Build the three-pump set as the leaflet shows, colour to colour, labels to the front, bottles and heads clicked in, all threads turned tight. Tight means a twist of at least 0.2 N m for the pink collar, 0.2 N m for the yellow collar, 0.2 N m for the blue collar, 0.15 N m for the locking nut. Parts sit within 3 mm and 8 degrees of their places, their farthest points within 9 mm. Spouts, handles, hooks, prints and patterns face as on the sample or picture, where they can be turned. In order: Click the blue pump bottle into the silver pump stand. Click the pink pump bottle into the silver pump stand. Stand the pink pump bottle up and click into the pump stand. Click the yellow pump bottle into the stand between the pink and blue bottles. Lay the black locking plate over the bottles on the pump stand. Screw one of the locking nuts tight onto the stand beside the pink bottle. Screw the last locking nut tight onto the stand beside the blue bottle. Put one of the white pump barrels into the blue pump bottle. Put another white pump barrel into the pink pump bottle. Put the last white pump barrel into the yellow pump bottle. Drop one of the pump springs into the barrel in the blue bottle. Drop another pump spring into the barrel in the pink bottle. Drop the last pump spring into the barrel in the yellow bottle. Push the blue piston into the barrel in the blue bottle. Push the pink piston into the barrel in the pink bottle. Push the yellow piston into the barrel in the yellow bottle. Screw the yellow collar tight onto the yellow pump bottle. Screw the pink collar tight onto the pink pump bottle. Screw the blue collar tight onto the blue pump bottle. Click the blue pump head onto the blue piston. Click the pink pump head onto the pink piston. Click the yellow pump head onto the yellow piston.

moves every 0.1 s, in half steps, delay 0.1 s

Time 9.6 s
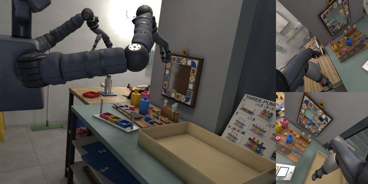C513 R524518524500600500584500555096t515488623i521606624m504606625r487607622l472604602e501512442 L446518607500600500416500445096t515512623i521394624m504394625r487393622l472396602e361516610

hold
R500496500 L500496500
R500484500e500486500 L500486500e500486500
R500470500e500470500 L500470500e500470500
R499458498e500458500 L499458498e500460500
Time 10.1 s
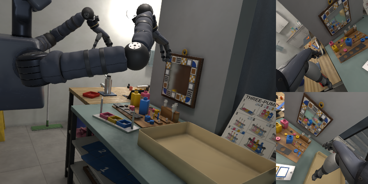C513 R524515524500600500584500555096t515488623i521606624m504606625r487607622l472604602e501511442 L446516607500600500416500446096t515512623i521394624m504394625r487393622l472396602e361515610

R499450498e498454501 L499448498e504454498
R499452498e498456501 L499452498e502456499
R500460500e500460500 L500460500e500462500
R500462500e500462500 L500464500e500462500
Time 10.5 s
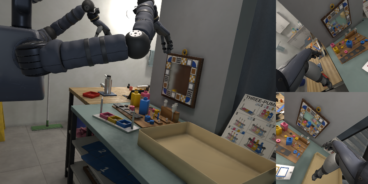C513 R524505523500600500584500555096t515488623i521606624m504606625r487607622l472604602e500502442 L446506607500600500416500446096t515512623i521394624m504394625r487393622l472396602e362505609

R500462500e500462500 L500460500e500462500
R500460500e500462500 L500460500e500462500
R499460498e500462500 L500462500e500462500
R499464498e500464500 L500464500e498464501
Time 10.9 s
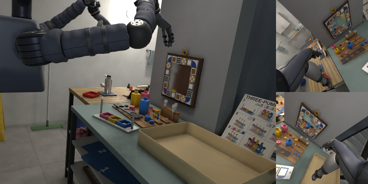C513 R524496524500600500584500555096t515488623i521606624m504606625r487607622l472604602e500493443 L446497607500600500416500445096t515512623i521394624m504394625r487393622l472396602e362497609

R500464500e500464500 L500464500e500464500
R500466500e500464500 L500464500e498464501
R498466501e502464499 L500464500e498464501
R500472500e503466496 L499470498e495464503
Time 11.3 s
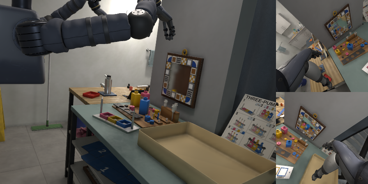C513 R524489524500600500584500555096t515488623i521606624m504606625r487607622l472604602e500485442 L446491607500600500416500445096t515512623i521394624m504394625r487393622l472396602e362489609

R500482500e503478496 L499484498e494476501
hold
hold
L501498502
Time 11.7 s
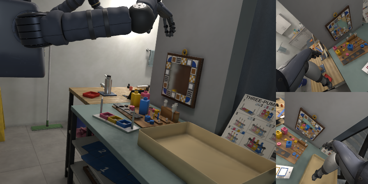C513 R524486524500600500584500555096t515488623i521606624m504606625r487607622l472604602e501480442 L446487607500600500416500445096t515512623i521394624m504394625r487393622l472396602e361484610

hold
hold
B502500505
B508500519
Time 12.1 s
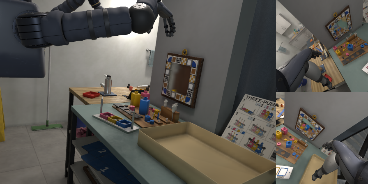C513 R524486524500600500584500555096t515488623i521606624m504606625r487607622l472604602e501480442 L446487607500600500416500445096t515512623i521394624m504394625r487393622l472396602e361484610

L499500503 B515501538
R503502510 B521501552
L499506512 B522501554
B520501548
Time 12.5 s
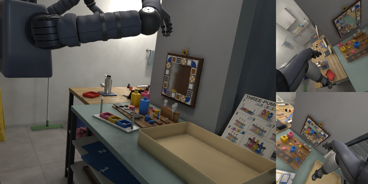C513 R523485545500600500577500564096t515488623i521606624m504606625r487607622l472604602e508480458 L435486619500600500423500436096t515512623i521394624m504394625r487393622l472396602e352484611

R496498497 B514501535
hold
R501494484 L502492486 B501500495
R503496485 B499500482
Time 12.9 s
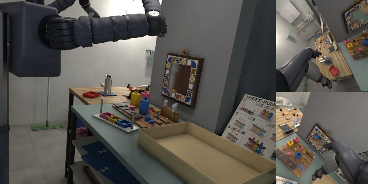C513 R520486561500600499571500570096t515488623i521606624m504606625r487607622l472604602e513480476 L426487627500600500429500430096t515512623i521394624m504394625r487393622l472396602e342484611

B500500471
R504504500 L505502502 B500500461
B500500451
L503500501 B500500443
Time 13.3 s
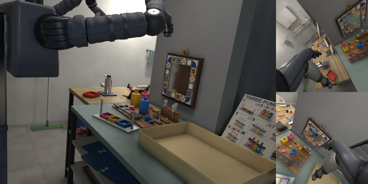C513 R527486547500600500578500563096t515488623i521606624m504606625r487607622l472604602e513480465 L441487622500600500422500437096t515512623i521394624m504394625r487393622l472396602e353484614

B500500435
R501498493 L501498493 B500500429
B500500425
L502500499 B500500423
